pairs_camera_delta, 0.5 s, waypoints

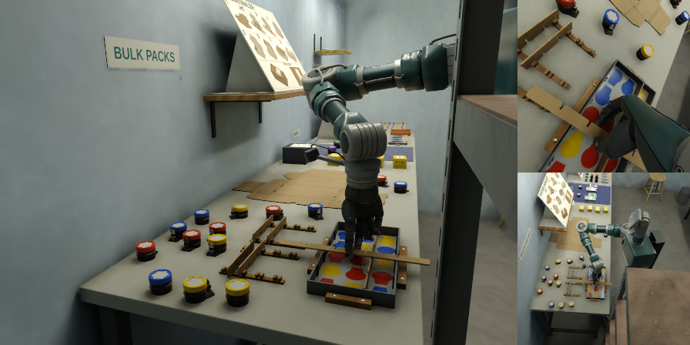R 187 155 779, -17 95 -25, 34 29 89, 30, tips 15 25 124, 24 70 125, 6 69 125, -10 40 66, -22 39 59. Base. Camera 367, -3 -97 -23

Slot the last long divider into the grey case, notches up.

position x=-3 y=-4 z=-8 rotation rx=+0.2 ry=+0.2 rz=+0.1 grip=-13 thumb thumb_x=+1 thumb_y=+9 thumb_z=-1 index index_x=+0 index_y=-5 index_z=+0 middle middle_x=+0 middle_y=-5 middle_z=+0 ring ring_x=+0 ring_y=+0 ring_z=-5 little little_x=+1 little_y=+1 little_z=-4 | base forward=+0 left=+0 turn_left=+0.0
